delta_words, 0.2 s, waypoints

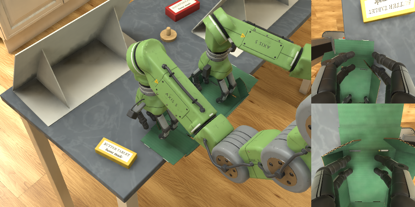R 145 992 845, 0 100 0, 75 0 -66, 55, tips 19 -36 146, 18 35 146, -18 35 147, -18 -36 147. L -21 963 692, 8 99 -7, -75 11 66, 40, tips 18 28 147, 18 -28 147, -18 -28 146, -18 29 147. Base. Camera 1008, -2 78 63, 100 3 0

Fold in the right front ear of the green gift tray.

R right 2 down 8 near 1 tipaway 0 open 3t500499501i500502501m500501501r500499501 L right 24 up 11 away 6 tipnear 3 tipright 4 open 1t500500500i500499500m500500500r500499500 B500500500
